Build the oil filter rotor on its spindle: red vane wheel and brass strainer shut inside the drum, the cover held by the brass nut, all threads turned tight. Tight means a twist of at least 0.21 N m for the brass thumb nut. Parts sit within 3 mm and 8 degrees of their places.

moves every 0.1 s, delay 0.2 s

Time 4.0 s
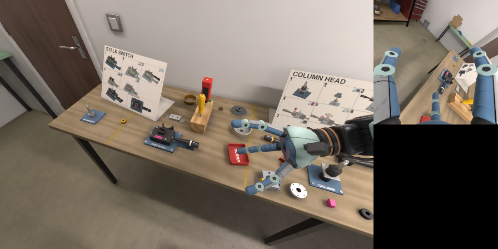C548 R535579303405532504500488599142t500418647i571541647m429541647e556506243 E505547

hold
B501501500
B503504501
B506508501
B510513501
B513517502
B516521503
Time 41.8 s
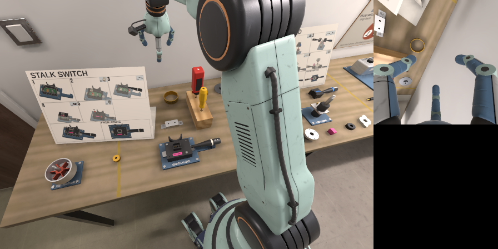C554 R474584405488596526485473595089t500447647i545526647m455526646e520520308 E467554

R511562497488501494500
R507561494490501496500
R505560493492501497500
R502549495496500498500
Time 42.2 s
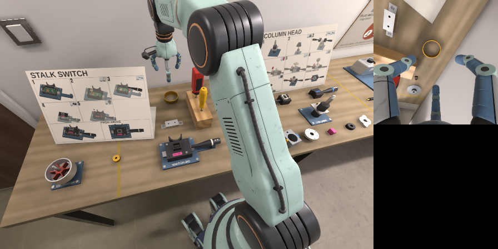C554 R480611405497600506485494599089t500447647i545526647m455526646e516532321 E467554

R501537497498500499500
R500520498
hold
hold
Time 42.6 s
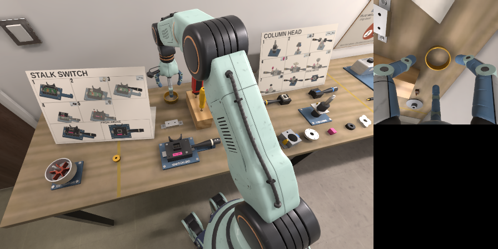C554 R481631403500600499485501599089t500447647i545526647m455526646e514540327 E467554

hold
hold
hold
R499514503
R499527506
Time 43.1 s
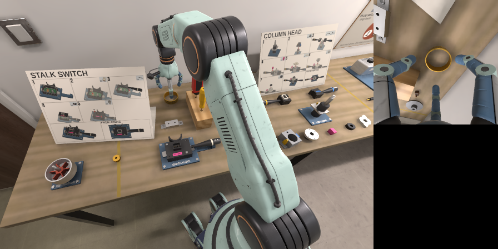C554 R481631403500600500485500599089t500447647i545526647m455526646e514540327 E467554

R499531505
R499525503
R500515501
R500505500
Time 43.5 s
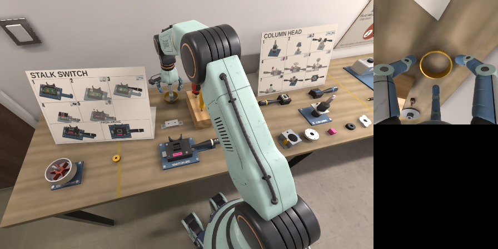C555 R480642404500600499485501599089t500447647i545526647m455526646e512545330 E467554

hold
hold
R500500500
hold
Rt500505500i496498500m504497500
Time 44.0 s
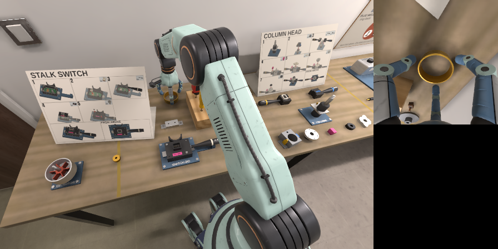C554 R480644405500600500485500599089t500447647i545526647m455526646e512546331 E467554

hold
Rt500505500i496498500m504497500
Rt500505500i496498500m504497500
Rt500505500i496498500m504498500
Rt500505500i496498500m504498500
Rt500505500i496498500m504498500
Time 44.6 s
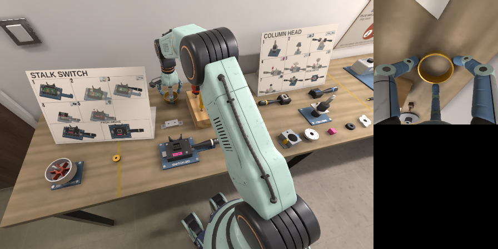C554 R480644405500600500485500599079t500453647i542524647m459523646e512546331 E467554

Rt500501500i499499500m501499500
Rt500505499i493496499m507496499
Rt500509498i487492497m512493498
Rt500512498i484491497m515491497
Rt500511498i485491497
R500493500500501500500
R500480499500502500500i486491497
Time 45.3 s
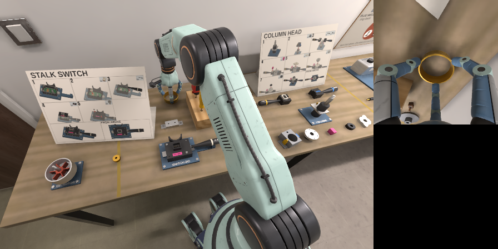C554 R480644405500600500485500599071t500457646i538522646m462521646e512546331 E467554

R499465497500507500500m514493497
R497455494500514500500
R497447490500521500500
R498443485500527500500
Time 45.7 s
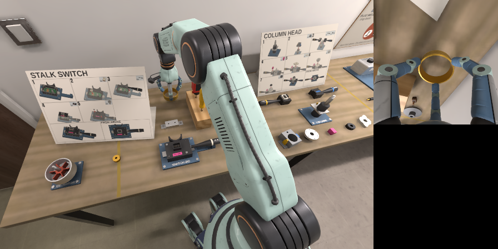C554 R480636404500600500490500600071t500457647i538522646m462521646e513543329 E467554

R501443478500530500500
R505446471500528500500
R508452464500522499500
R511459457499515499500
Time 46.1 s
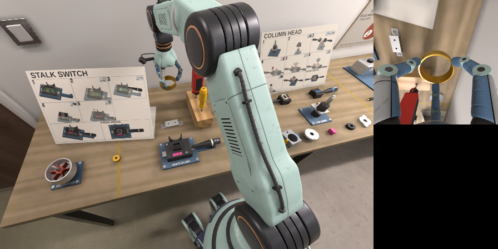C554 R479612398499600500527500596071t500457647i538522646m463521646e516531320 E467554

R511467449
R508477444499499500500
R500486442499494500500
R490494441499490500500
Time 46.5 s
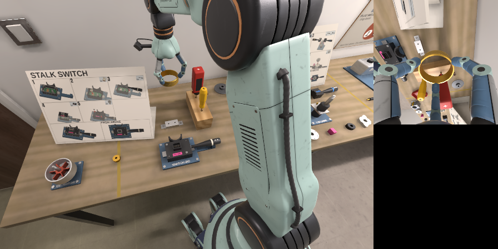C555 R483594379500600501549500587071t500457647i538522646m463521646e522516302 E467554

R478501443499489499500
R468506448499489499500
R461509455499489500500
R455511461499490501500
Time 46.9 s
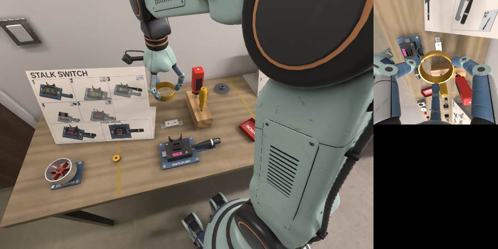C554 R479590355500600501539499592071t500457647i538522646m463521646e528507285 E467554

R451513466499491500500
R447513469499492500500
R444514472499492501500
R444514475499492501500
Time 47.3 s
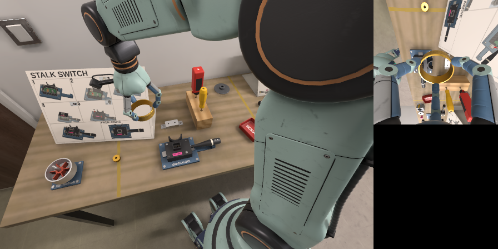C554 R458595335501600501524499597071t500457647i538522646m463521646e522508283 E467554

R443514477499492501500
R442514478499492501500
R441514479500491501500
R442514480500490501500
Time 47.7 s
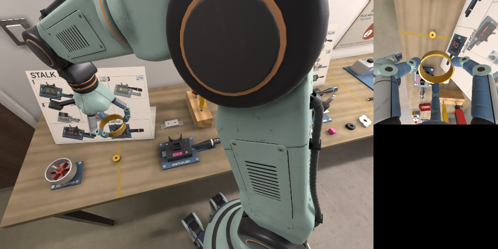C554 R437600326501600500515500599071t500457647i538522646m463521646e511513286 E467554

R442515479500489501500
R442517478500489501500
R445520475499489501500
R449523473499490501500
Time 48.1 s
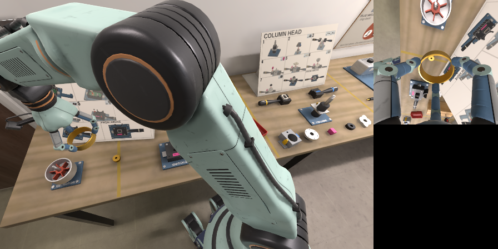C554 R413606317501600500502500600071t500457647i538522646m463521646e492524287 E467554

R459523476500492501500
R470521480500495501500
R482516485500497501500
hold
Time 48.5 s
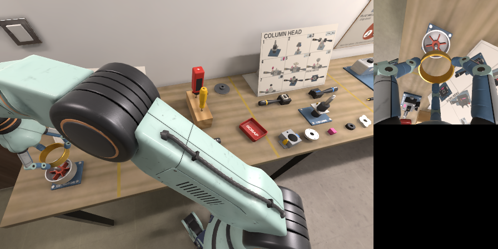C554 R392614306501600499488501599071t500457647i538522646m463521646e475540285 E467554

R499502499
R500500501500500501500
hold
R500500500
